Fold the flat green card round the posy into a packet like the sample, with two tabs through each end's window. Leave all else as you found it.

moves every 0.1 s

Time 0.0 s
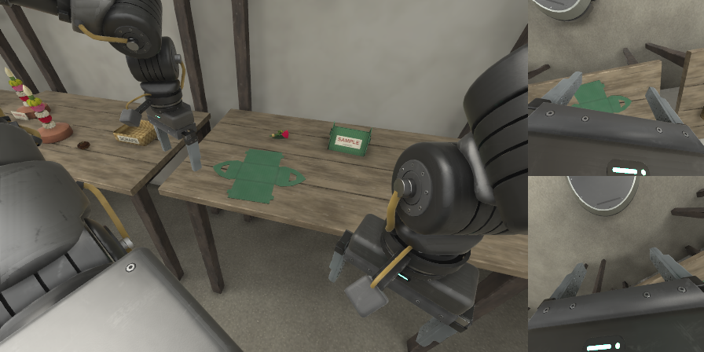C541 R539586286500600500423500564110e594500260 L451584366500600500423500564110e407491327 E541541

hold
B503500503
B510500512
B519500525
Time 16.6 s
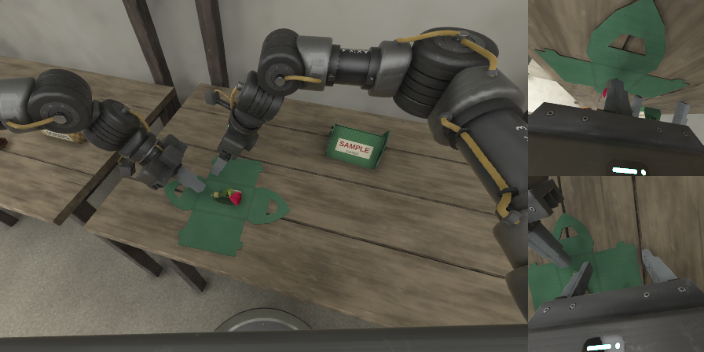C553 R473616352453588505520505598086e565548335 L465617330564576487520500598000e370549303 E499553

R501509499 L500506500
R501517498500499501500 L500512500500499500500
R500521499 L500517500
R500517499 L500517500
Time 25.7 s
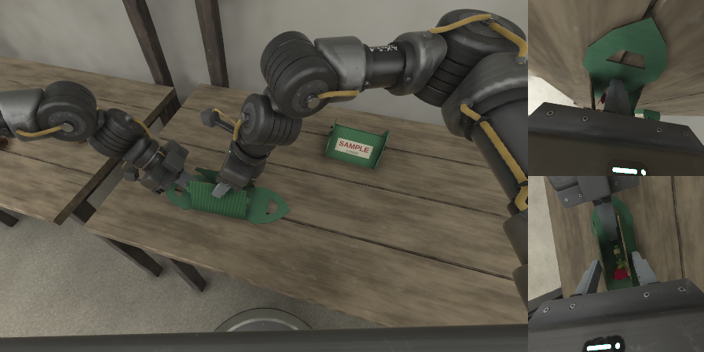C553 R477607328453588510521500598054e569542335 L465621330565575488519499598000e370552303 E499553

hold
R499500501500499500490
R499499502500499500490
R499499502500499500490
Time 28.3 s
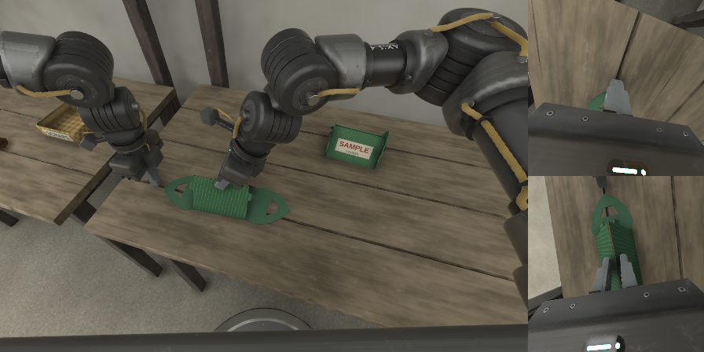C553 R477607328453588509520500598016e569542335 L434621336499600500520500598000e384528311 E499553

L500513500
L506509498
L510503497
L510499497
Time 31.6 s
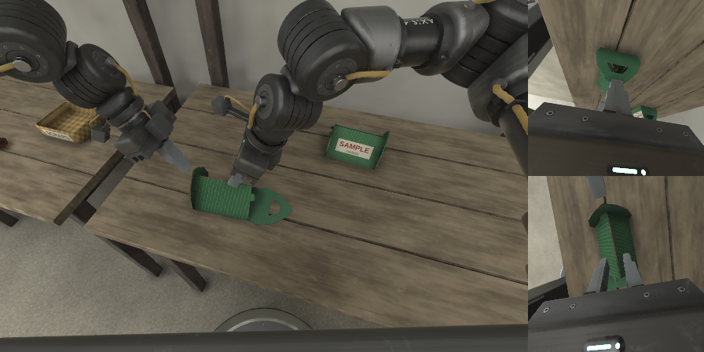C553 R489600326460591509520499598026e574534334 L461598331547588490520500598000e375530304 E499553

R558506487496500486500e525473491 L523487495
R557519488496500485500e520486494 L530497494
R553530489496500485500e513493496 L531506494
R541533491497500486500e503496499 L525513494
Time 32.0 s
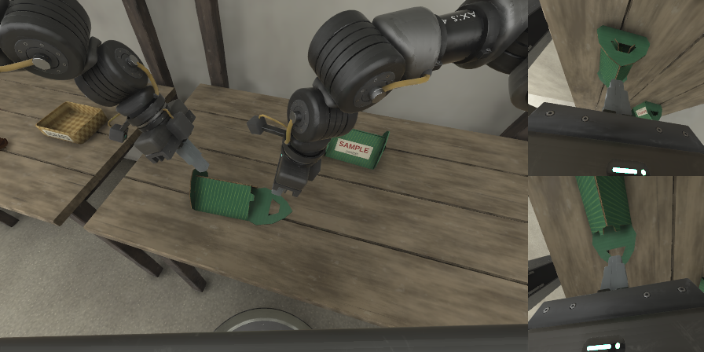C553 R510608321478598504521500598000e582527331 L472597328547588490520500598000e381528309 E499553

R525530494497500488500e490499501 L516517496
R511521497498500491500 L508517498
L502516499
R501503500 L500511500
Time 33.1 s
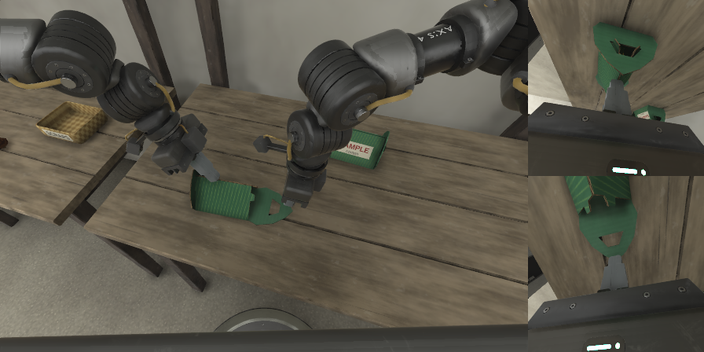C553 R515615320488599502521500598000e579528332 L475604328547588490520500598000e385532313 E499553

hold
hold
hold
R511506498499500496500
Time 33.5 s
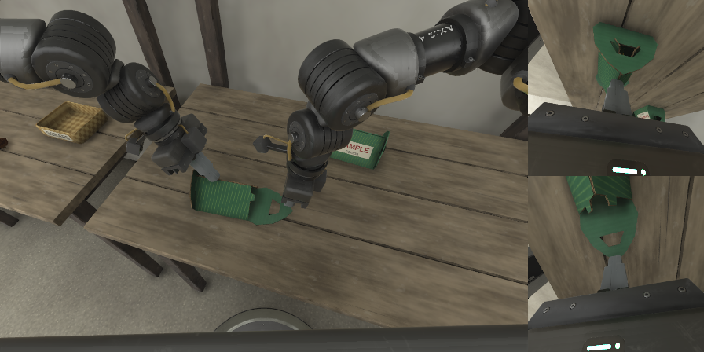C553 R515615320488599502521500598000e579527332 L475604328547588490520500598000e385532313 E499553

R521512496498499492500e496496499
R521517496498499490500e489494500
R513518498498500491500e482497501
R505516499499500494500
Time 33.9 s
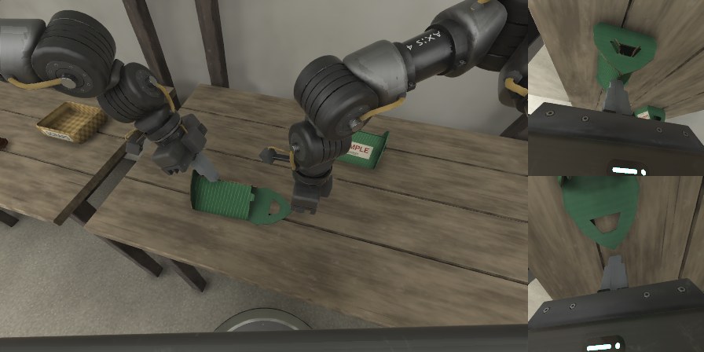C553 R522621319500600500520500598000e575526332 L475604328547588491520500598000e385532313 E499553

R500514500
R494508501
R490503502
R489500503 L500503500
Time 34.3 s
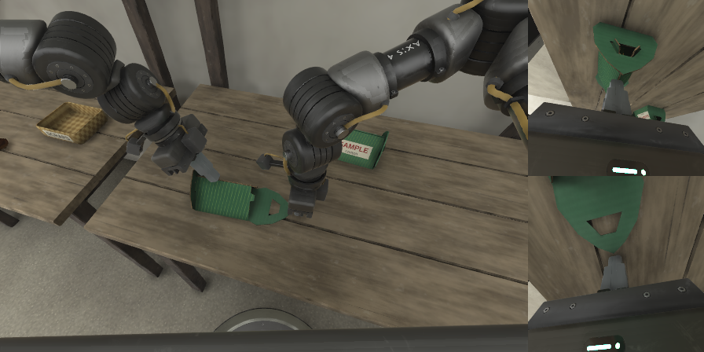C553 R521624319503600500520500598000e571528333 L475604328547588491520500598000e384532313 E499553

R491496503
R494490502500500504500
R495484501501500508500
R492478502503500514500
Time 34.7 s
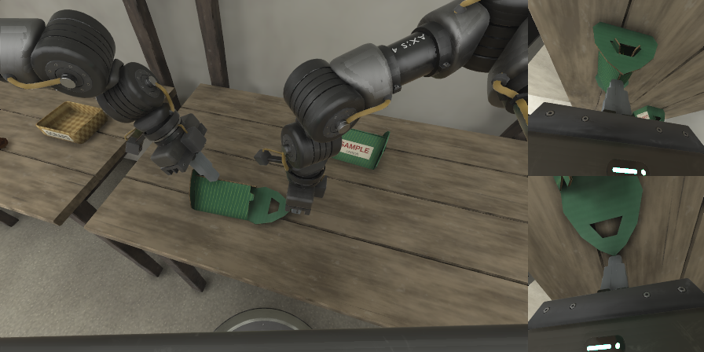C553 R520621319499600500520500598000e574526332 L475604328547588491520500598000e385532313 E499553

R488476503504500517500 L502503499
R486479503504500517500e534503495
R486484503503500515500e527508496
R487487503502500513500
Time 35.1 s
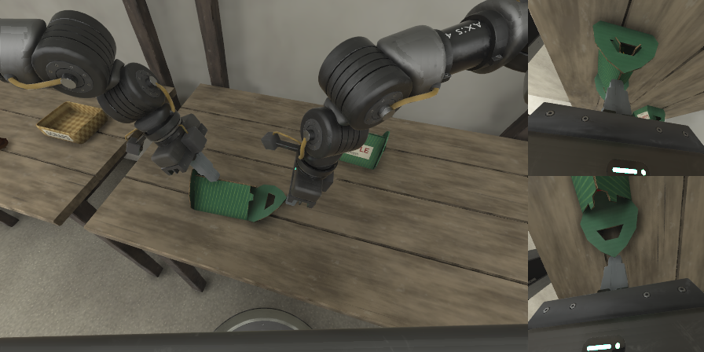C553 R515613320478598504520500598000e587526330 L475604328547588491520500598000e385532313 E499553

R486486504503500512500
R480486505503500513500
R473485506503500515500
R471490507503500513500
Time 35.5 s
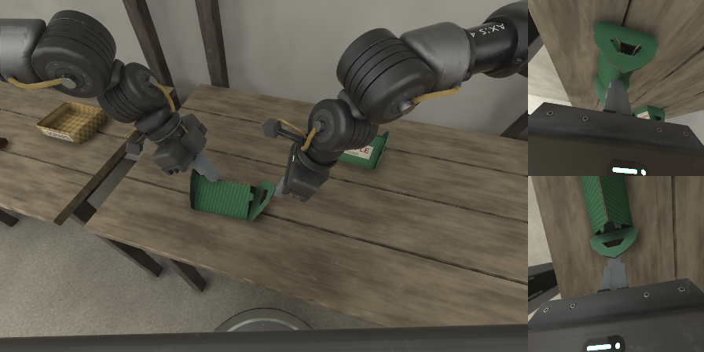C553 R507607321461592508520500598000e592529330 L475604328547588491520500598000e385532313 E499553

R472494506502500510500
R477497505
R483498504
R490499502
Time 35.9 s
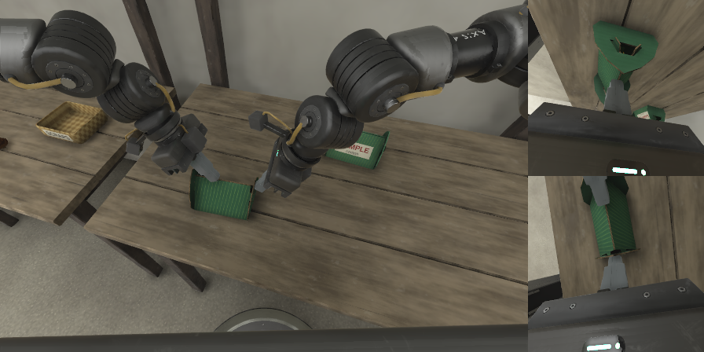C553 R498605323453588509520500598000e589532331 L475604328547588491520500598000e385532313 E499553

R493500501
R496500501
hold
hold
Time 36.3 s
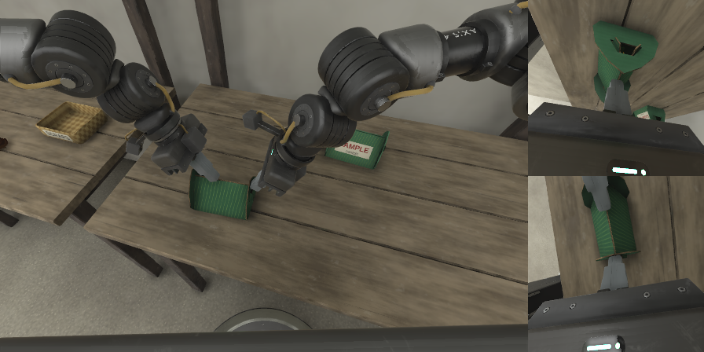C553 R496605324453588509520500598000e587532331 L475604328547588491520500598000e384532313 E499553

hold
R507493499500500500500 L499492500500500501500
R516484497500500498540 L497481500500500502540
R526473495500500497540 L490468502501500502540
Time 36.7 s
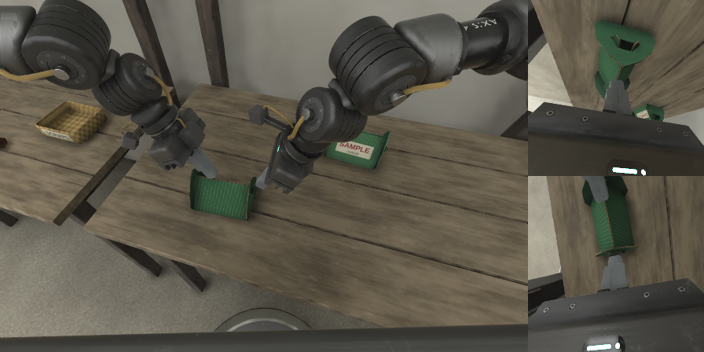C553 R500601323455589509520500598000e589529330 L474599328546589491520500598006e385530312 E499553

R531464492499500496540 L482462503501500503540e491472485
R532459492499500496540 L471464506501500503540e486473480
R529459493499500496540 L464469508500500503540
R523467496499500496540e519471479 L460477509500500503540
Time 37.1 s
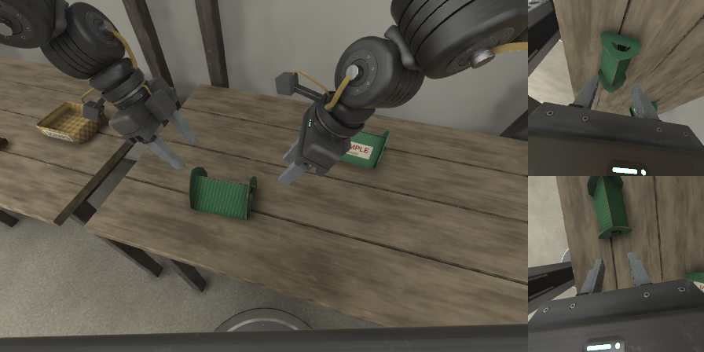C553 R512585320459591509520500598048e600516323 L462585331542590492520500598063e379520305 E499553

R515476497499500496540 L459481509500500504540
R508487499499500498540 L466487507501500503539
R503495499499500499540 L475492505501500503500
R501500500500500500526 L487497503500500502500
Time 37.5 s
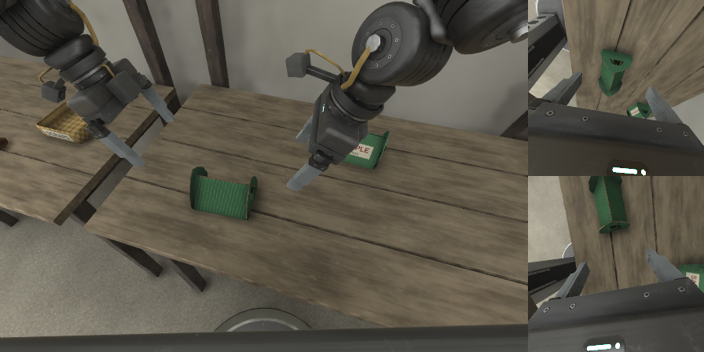C553 R515580320462592508520500598105e604510318 L449580333539592493520499598110e374517298 E499553

hold
R500501500500500500500
hold
hold
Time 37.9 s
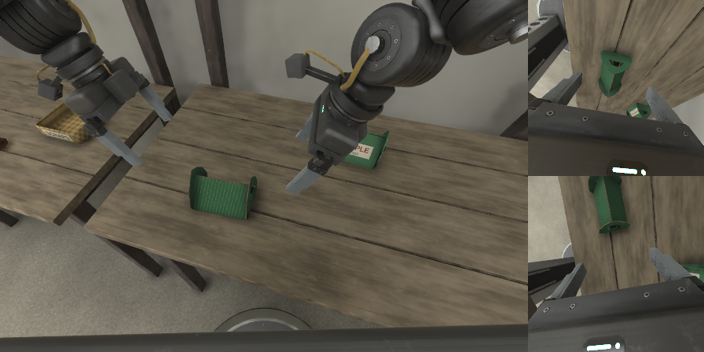C553 R515580320462592508520500598110e603510318 L449580333538592492520500598110e374516298 E499553

hold
hold
hold
hold
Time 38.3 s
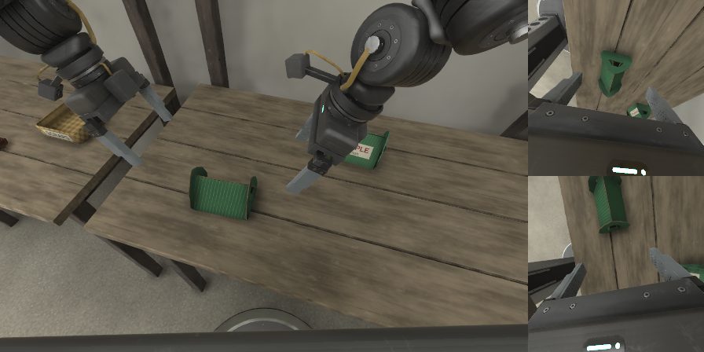C553 R515580320462592508520500598110e603510318 L449580333538592492520500598110e374516298 E499553

hold
hold
hold
hold
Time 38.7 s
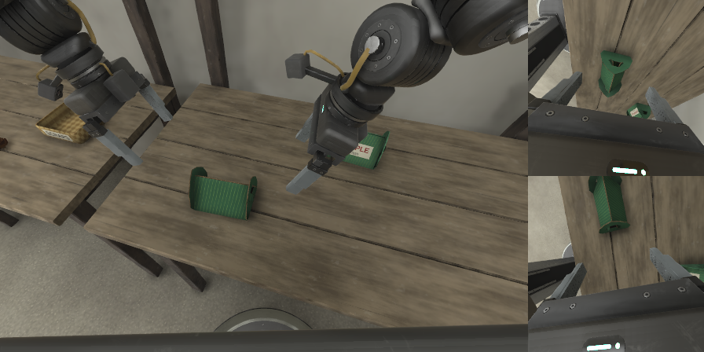C553 R515580320462592508520500598110e603510318 L449580333538592492520500598110e374516298 E499553

done
